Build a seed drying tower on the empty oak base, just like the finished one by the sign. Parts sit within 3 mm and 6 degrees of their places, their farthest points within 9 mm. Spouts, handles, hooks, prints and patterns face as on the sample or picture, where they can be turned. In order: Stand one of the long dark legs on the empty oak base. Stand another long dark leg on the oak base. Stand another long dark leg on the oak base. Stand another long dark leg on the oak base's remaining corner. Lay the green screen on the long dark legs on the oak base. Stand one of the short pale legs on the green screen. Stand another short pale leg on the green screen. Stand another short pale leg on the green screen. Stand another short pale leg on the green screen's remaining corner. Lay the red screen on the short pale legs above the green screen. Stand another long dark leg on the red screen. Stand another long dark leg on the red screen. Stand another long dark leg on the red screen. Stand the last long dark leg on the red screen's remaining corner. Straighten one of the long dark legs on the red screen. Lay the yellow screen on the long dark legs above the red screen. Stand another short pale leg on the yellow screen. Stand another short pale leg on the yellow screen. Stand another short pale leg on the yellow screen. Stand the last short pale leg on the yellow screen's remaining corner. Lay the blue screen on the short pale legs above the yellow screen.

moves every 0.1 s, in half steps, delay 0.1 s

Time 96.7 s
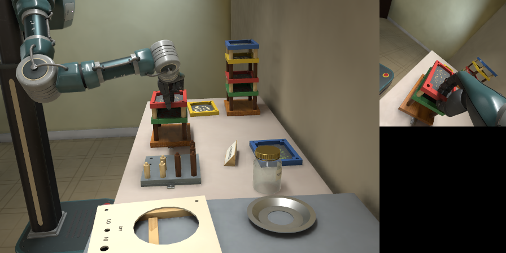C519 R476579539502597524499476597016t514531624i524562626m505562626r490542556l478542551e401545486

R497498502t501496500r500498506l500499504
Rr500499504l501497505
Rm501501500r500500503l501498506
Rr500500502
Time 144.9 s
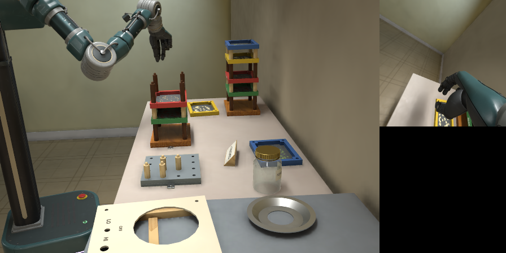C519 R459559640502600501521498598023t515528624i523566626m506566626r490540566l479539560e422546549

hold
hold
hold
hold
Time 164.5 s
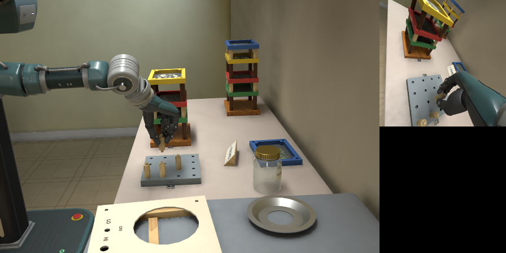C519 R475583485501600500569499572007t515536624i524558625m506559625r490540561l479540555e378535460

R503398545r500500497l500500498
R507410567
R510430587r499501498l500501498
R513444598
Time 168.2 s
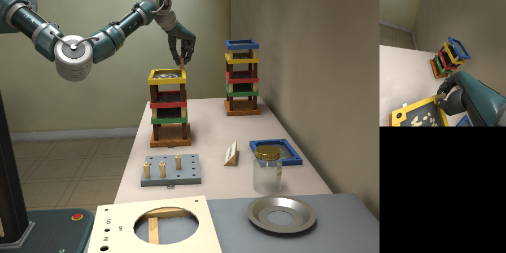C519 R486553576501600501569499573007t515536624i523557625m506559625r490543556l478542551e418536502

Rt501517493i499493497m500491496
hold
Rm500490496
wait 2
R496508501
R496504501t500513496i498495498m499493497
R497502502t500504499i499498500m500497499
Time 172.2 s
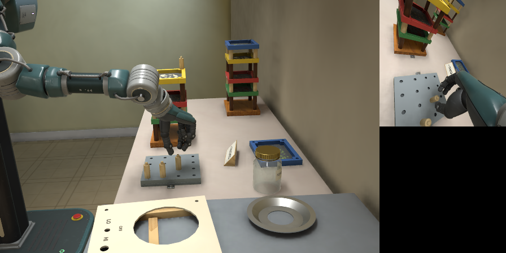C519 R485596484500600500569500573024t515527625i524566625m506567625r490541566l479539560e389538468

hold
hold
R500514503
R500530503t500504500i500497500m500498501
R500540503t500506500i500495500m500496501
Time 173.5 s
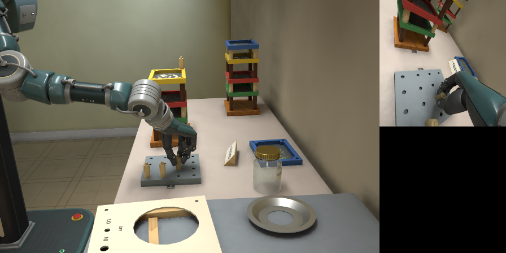C519 R485603484500600500569500573008t516537624i523559625m506559625r490541564l479539558e390540471

R498444501r500500497l501501497
R498416501r500500497
R497396502t501512496i499493498m500493497l500500498
R496386511r500500497l500500498
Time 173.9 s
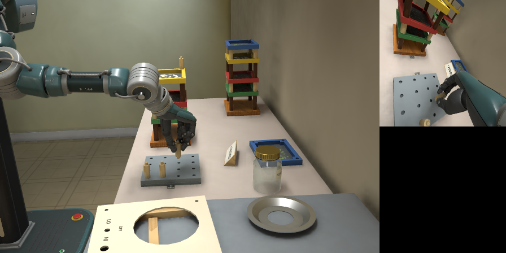C519 R485589484500600500569500573007t516537624i523559625m505559625r491540561l479540555e389536466

R494386522t500512496l500500498
R490396544r499501497l500501498
R483410565l500501498
R477430587
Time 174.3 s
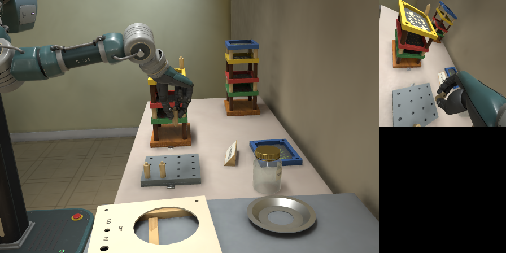C519 R483569492500600500569500572007t515537624i524558626m506559625r490541558l479540552e388531462

R475442598r500501498l500501499
R476452605
R476454605t501514495i499493497r500501499l500501499
R474456606t500512496i499494498r500501499
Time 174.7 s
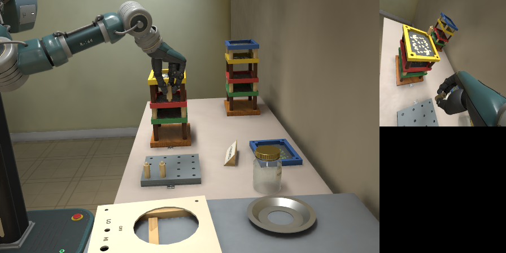C519 R478558512500600500569500572007t515537624i524558625m506559625r490542556l478542551e390531463

R473456605
R473456605
R473456605t500513495i499494497
R476454605
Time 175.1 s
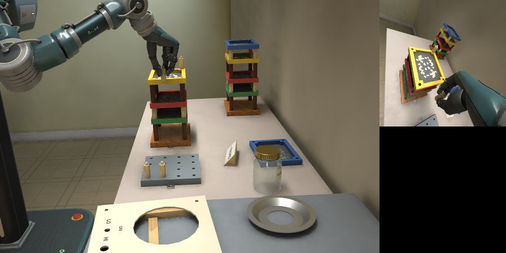C519 R473549532500600500569500572007t515537624i524558625m506559625r490543556l478542551e397533469

R476454605
R474456606
R472456607
R472456607
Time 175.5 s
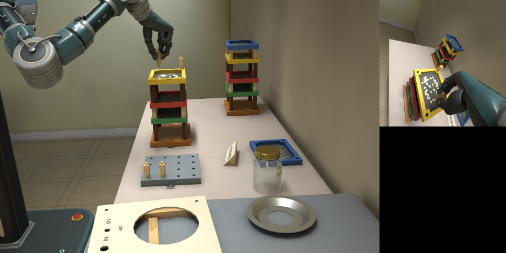C519 R468541553500600500569500572007t515537624i524558624m506559625r490543556l478542551e407534480

R473464605
R475496598
R480530584t501514495i498494498m500492496e509526556
R486552552t501515494i498493498m500491496
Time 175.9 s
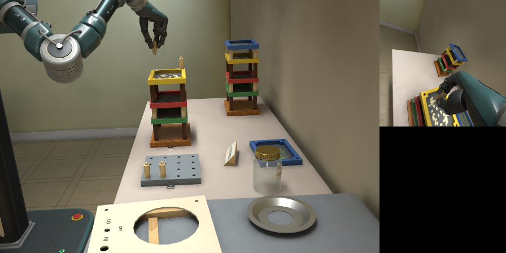C519 R464539572500600499569500573007t515537624i524558624m506559625r490543556l478542551e415535493

R491552524t501516494
R496534505t501517494i498492498
hold
hold
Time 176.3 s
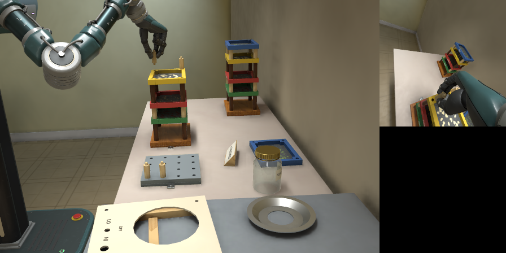C519 R463546575500600500569500573007t515537624i523558625m506559625r490543556l478542551e412539495

Ri499492497
hold
Rt500511496i499495498m500493497
hold
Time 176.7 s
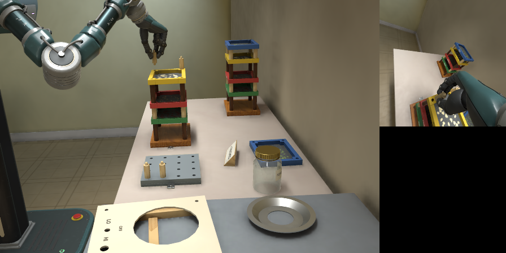C519 R463546575500600500569500573007t515537624i524558625m506559625r490543556l478542551e412539495

hold
R495512504
R495524504
R495528504
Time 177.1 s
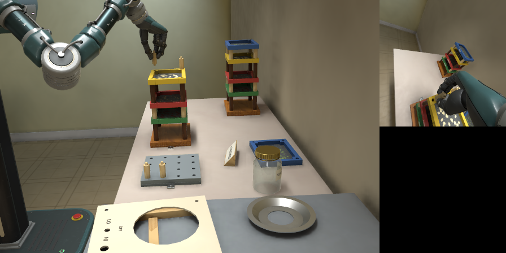C519 R462548575500600500569500573007t515537624i524558625m506559625r490543556l478542551e411540494

R498520501
R497516502
R496516501
R496518501
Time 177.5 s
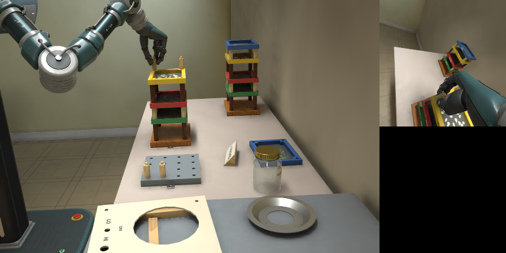C519 R462552575500600500569500573007t515537624i524558625m506559625r490543556l478542551e409541494

R497520500
Rt501514495i499495498m500492496
Rt501516494i499494498
Rt501518493i499493497m500491496
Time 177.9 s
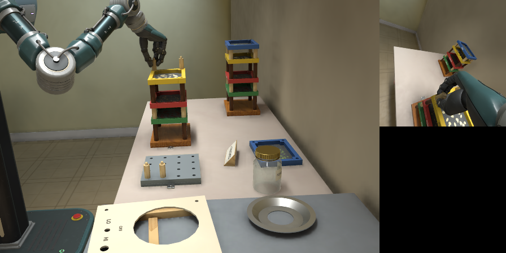C519 R462553575501600501569499573006t515537624i524557624m507559624r490543556l478542551e408542493

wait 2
R497508502i498494498
R497504502t501513496i498495499m499493498
R497502502t500504499i500498500m500497499
R497500502t500499500i501500500m500501500
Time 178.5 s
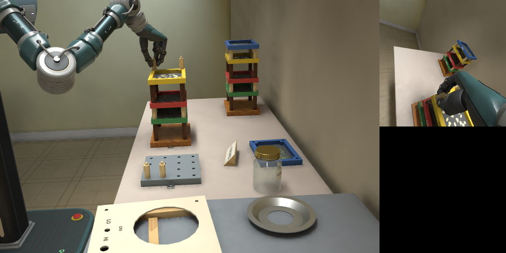C519 R462553575501600500569499573007t515536624i524557625m506559625r490543556l478542551e408542494

Rt500499500i500501500
Rt500499500i500502500m500502500
R497498502t500498500i500503500m500503500
R497490502t500495500i500506500m500505500r500499502l500499501
R498468501t500494500m500506500r500497503
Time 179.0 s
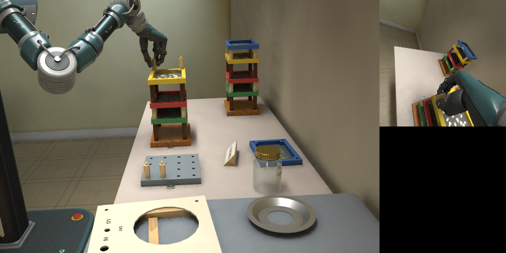C519 R462553575500600500569500573013t515533624i525560625m506563625r490543556l478542551e409542494

R498448497i499504500m500503500r500498506l501498505
R499432476r500499504l501499503
R498434450i500502500r500500503l501499506
R501466420r500501504
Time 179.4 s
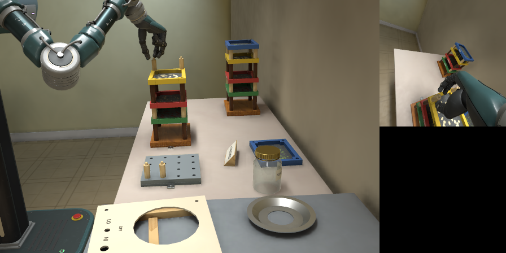C519 R462543572501600500569500573022t515528624i524565625m506567625r490540561l479540555e412537491

R500508403l500499504
R499536394r500500502l500500502
R499542394r500500502l500500501
R498542397t500499500
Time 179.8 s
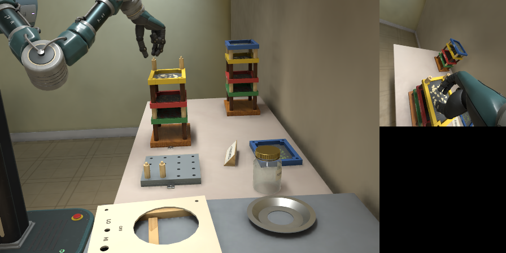C519 R462544552500600500569500573023t515528624i524566625m506567625r490541565l479539559e401536476

R501542397r500500501
R501540397
R500540396
R500542396
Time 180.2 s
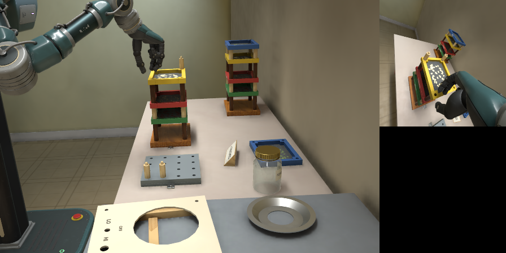C519 R463553532500600500569500573024t515527624i524566625m506567625r490541566l479539560e387533463

R500542396
R501540397
R501540397499500498500
R498540397
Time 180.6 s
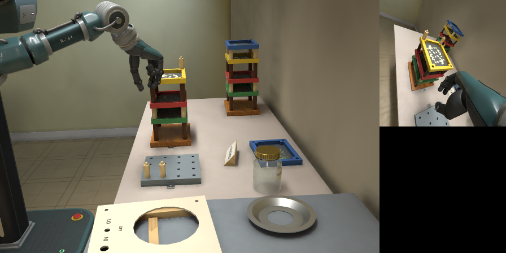C519 R463561510500600500569500573024t515527624i524566625m506567625r490541566l479539560e376528454

R498540397
R498542397e470492487
R501546400
R499558408
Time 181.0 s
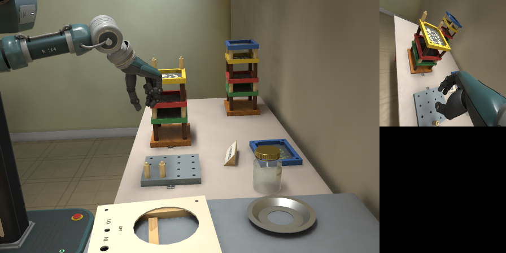C519 R464570489500600500569500572024t515527624i524566625m506567625r490541566l479539560e369526451

R501570420
R498588444
R497596465
R498586487
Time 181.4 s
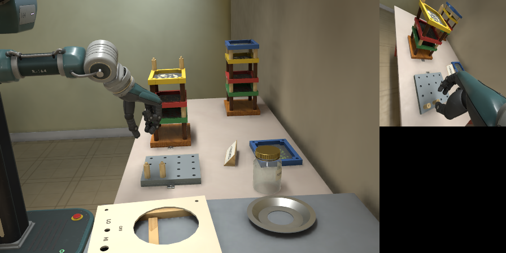C519 R464585475500600501569500572024t515527624i524566625m506567625r490541566l479539560e368530454

R498560497
R500532503
hold
hold
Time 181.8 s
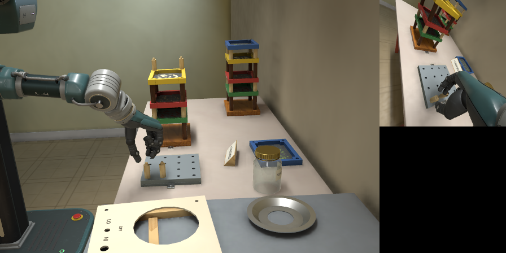C519 R464596474500600500569500573024t515527624i524566625m506567625r490541566l479539560e369534457

hold
hold
R498514501
R498530501t500502500i500499500m500498500
R498540501t500504500i500496500m500496500
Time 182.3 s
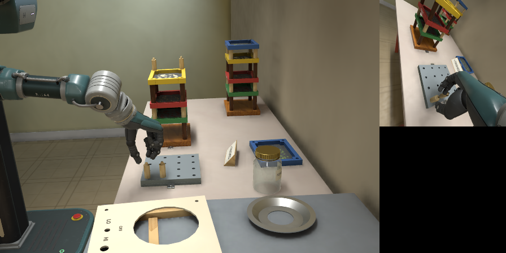C519 R464598473500600500569500572024t515527624i524566625m506567625r490540566l479539560e370535458

R498534501
R500522503t500504500i500496500m500496500
Rt500503500i500496500m500496500
Rt500503500i500496500
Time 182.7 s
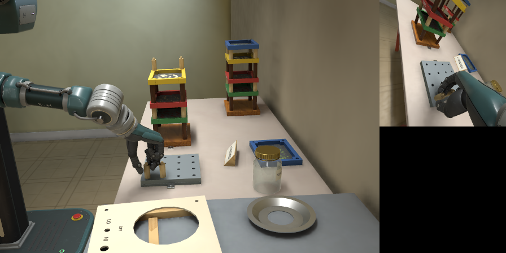C519 R464604474500600500569500573015t515532624i524562625m506562625r490541566l479539560e371537459

R497498502t500503500i500496500m500496500
R497496502t500504500i500496500m500496500
R498490501t501500500i499500500m500501500
R501472504t501507498i499498499m500498499r500500499l500500499
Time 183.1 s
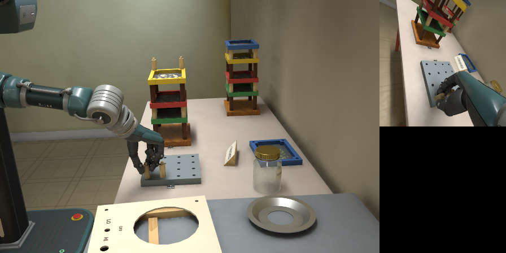C519 R464604474500600500569500573010t515533625i524558625m506558625r490540566l479539560e370537459

R502450513t501515495i498494498m499495497r500500497l501500497
R513434540t502519493i498491497m499492496
R521430569r500500497
R528428589t501517494i498489496m500491496r500500497l501500498
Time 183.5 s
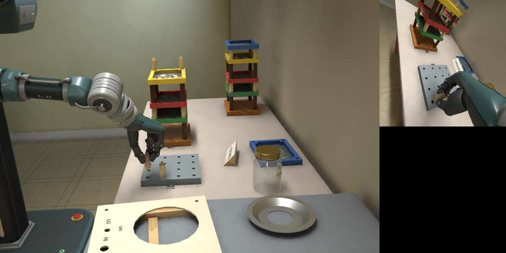C519 R466594478500600500569500573007t515537623i524559625m506558624r490540563l479539557e371534457

R529430590t501516494l500500498
R531430592r500500497l500500498
R529430590r500500497l500500498
R529430593503500500500
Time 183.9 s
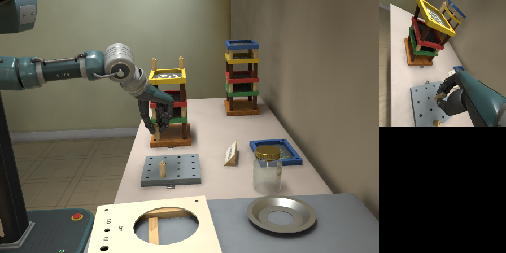C519 R472580496500600500569500573007t515536624i524558625m506558624r490540560l479539555e379534460

R529430590i498490496r500501497l500501498
R528432591
R528432591
R528432591r499501499l500501499
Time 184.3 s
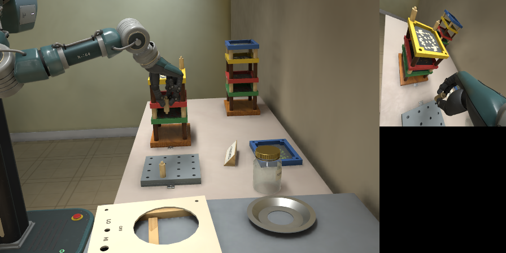C519 R478567514500600500569500572007t515536624i524558625m506558624r491541557l479540552e390535466

R529430590
R529430590
R527434587t500516494r500502499l500501499
R521446572
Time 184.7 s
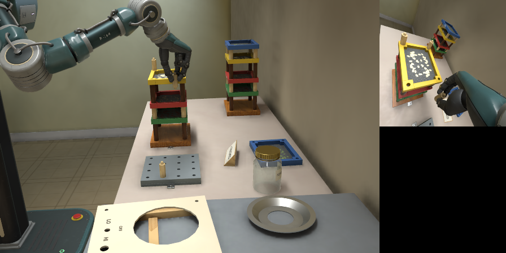C519 R484553532500600500569500573007t515536624i524558625m506558624r490542556l478541551e404533476

R515460551
R507478527
hold
hold
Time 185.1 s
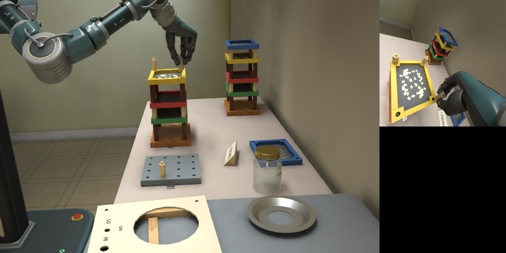C519 R488546540500600500569500572007t515536624i524558625m506558624r490543556l478542551e410531480

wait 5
R497500502
hold
hold
hold
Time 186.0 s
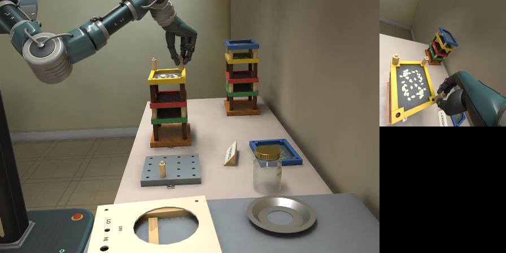C519 R487547540500600500569499572007t515536624i524558625m506558624r490543556l478542551e409532480

R498510504
R499518506
R499522506
R500516503
R498512501
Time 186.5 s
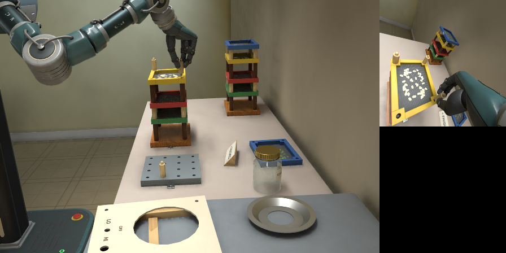C519 R487550541500600500569499573007t515536624i524558625m506558624r490543556l478542551e409533481

R498508501
R496508501
R494510499
R494518499
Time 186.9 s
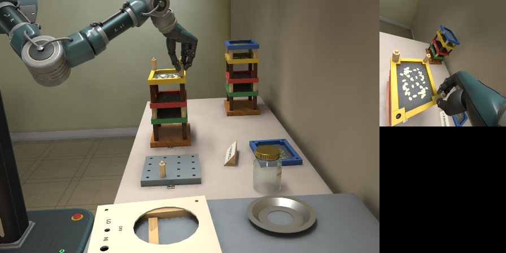C519 R487552541501600501569499573007t515536624i524558625m506558624r490543556l478542551e408534480

R497522500t499516494
R497520500
R496518501
hold
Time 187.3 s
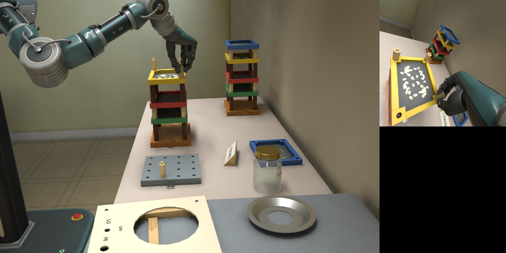C519 R487553541502600501569498572006t514536623i523557625m506558624r490543556l478542551e407534480

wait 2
R496510501
R497506502t500512496i499494498m500494498
R497504502t500504499i500498499m500498499
R497502502t500499500i500501500m500501500
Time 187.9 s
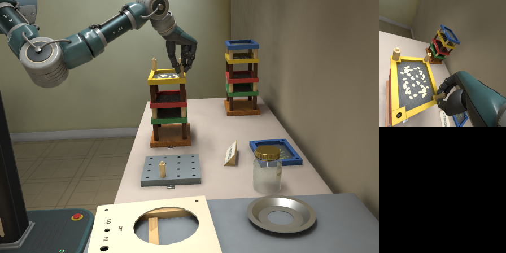C519 R487553541501600501569499572007t514536624i524557625m506558624r490543556l478542551e407534480

Rt500499500i500501500
R497500502t500498500i499502500m500502500
R497496502t500498500i500502500m500502500
R497488502t500495500i500505500m500505500r500499501l500499501
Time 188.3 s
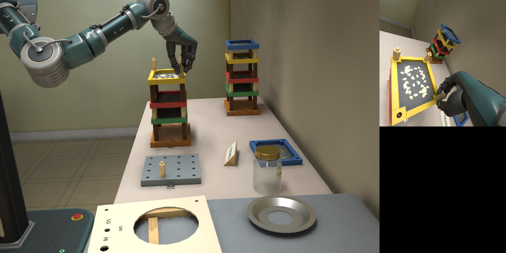C519 R487553541500600500569499573011t514533624i523560625m506560624r490543556l478542551e407534480

R497470502t501495500i500506500m500506500r500499502
R496450498m500504501r500498506l501498505
R492442476r500499504l501499503
R489452451r500498506l501499506
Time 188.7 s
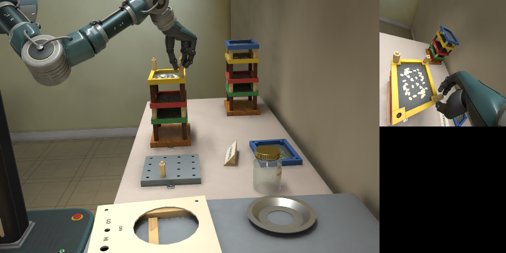C519 R487547540501600500569499572022t515529624i523566625m506566625r490541560l478540554e409531479

R485494429r500499505
R483538420t500499501l500499504
R481568417i500500501r500500502
R481572417r500500501
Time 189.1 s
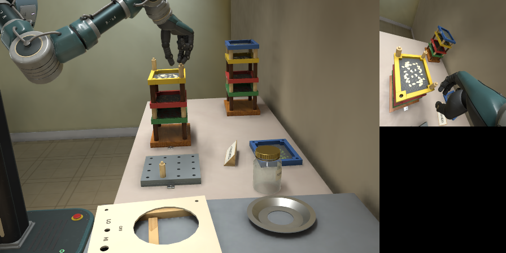C519 R484548526500600500569499573023t515528624i523566625m506566625r490540565l479539559e401531470

R482572419
R482570419
R482572419
R482570419497500500500
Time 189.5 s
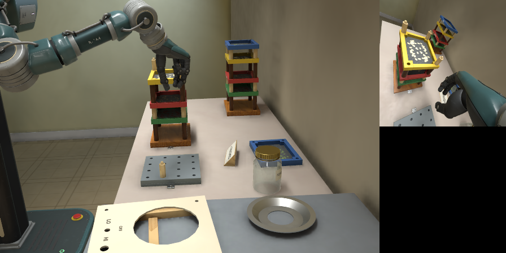C519 R481562509500600501569499573024t515527625i523566626m506566625r490540566l478539559e390533464

R482572419
R482570419
R482572419
R482570419
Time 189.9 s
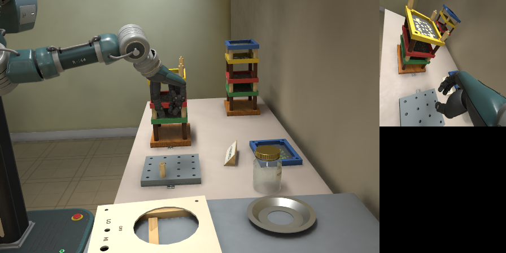C519 R478577493500600500569500573024t515527625i523566626m506566625r490540566l478539559e382533460

R482572421
R484570427
R488560447
R491546467
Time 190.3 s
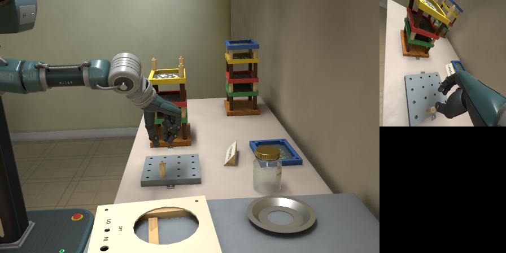C519 R475591477500600500569500573024t515527625i523566626m506566625r490540566l478539559e380535461

R495524486
hold
R498498501
hold
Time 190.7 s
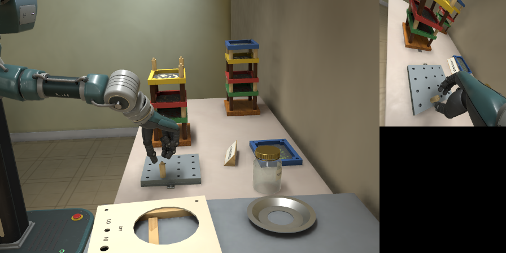C519 R475596474500600500569500573024t515527625i523566626m506566625r490540566l478539559e380536461

hold
hold
hold
R498496501
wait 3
R501514502
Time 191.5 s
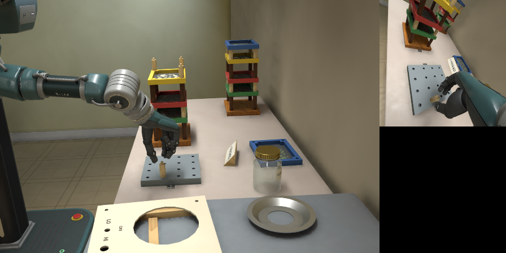C519 R475596474500600500569500573024t515527625i523566626m506566625r490540566l478539559e380536461

R501532502t500504500i500496500m500498500
R500542503t500506500i500494500m500495500
R498536501t500506500i500493500
R498522501500500500500t500506500i500493500m500495500
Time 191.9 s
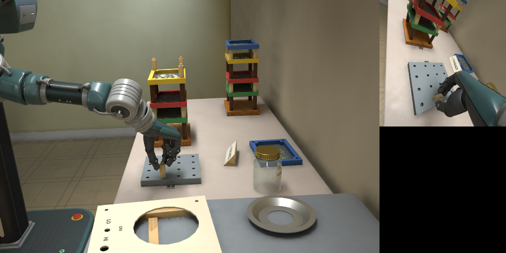C519 R475603474500600500569500573014t515533625i524561626m506562625r490540566l478539559e381538464

Rt500505500m500495500
Rt500501499i500498499m500495500
Rt501505498i499495498m500499499
R498496501t502513495i499492497m500497497r500500498l501501498
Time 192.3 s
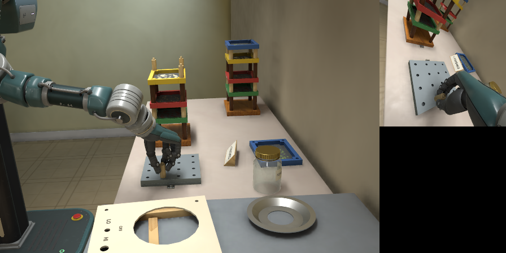C519 R475604474500600500569500573009t515533625i524558626m506558626r490540566l478539559e382539465

R498490501t502517494i499492497m500496497r500500497
R498472504t502516495l501501497
R496452511i498492498m500494498r500500497
R491436539r500500497l500500498
